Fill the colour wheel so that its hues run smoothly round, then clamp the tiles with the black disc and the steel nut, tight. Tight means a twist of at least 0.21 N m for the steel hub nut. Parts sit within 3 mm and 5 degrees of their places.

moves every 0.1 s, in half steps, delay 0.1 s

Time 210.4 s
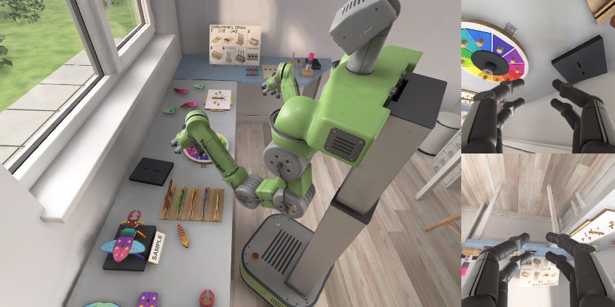C545 R560673560485576563403500477025t518479646i518520646m482520646r482480647e593675467 L453673437461581544425500434045t519530647i518470646m482469646r482530647e525672375

L490498482505460507500
L495500489502474506500
L498498494502488504500
hold
hold
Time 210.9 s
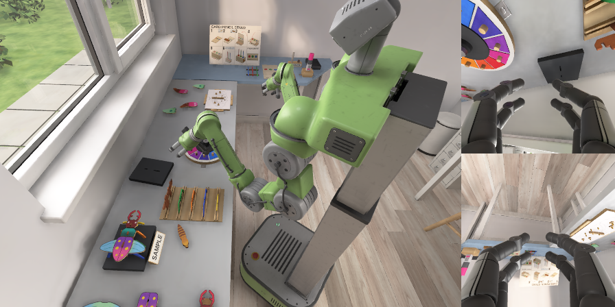C545 R560673560485576563403500477025t518479646i518520646m482520646r482480647e593675467 L450672433444576533450500414045t519530647i518470646m482469646r482530647e529674374

hold
hold
hold
hold
hold
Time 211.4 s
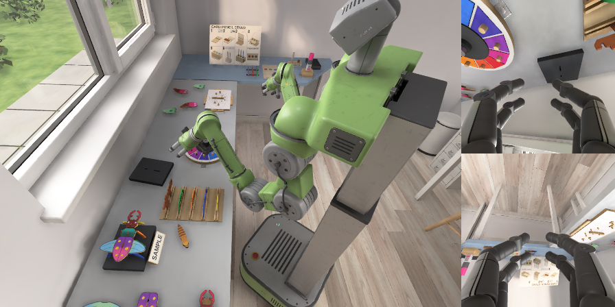C545 R560673560485576563403500477025t518479646i518520646m482520646r482480647e593675467 L450672433444576533449500414045t519530647i518470646m482469646r482530647e529674374

hold
hold
hold
hold
hold
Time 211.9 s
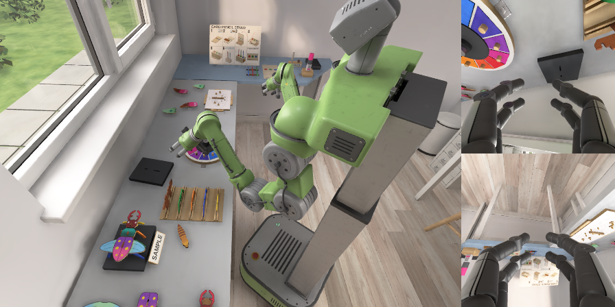C545 R560673560485576563403500477025t518479646i518520646m482520646r482480647e593675467 L450672433444576533449500414045t519530647i518470646m482469646r482530647e529674374

done
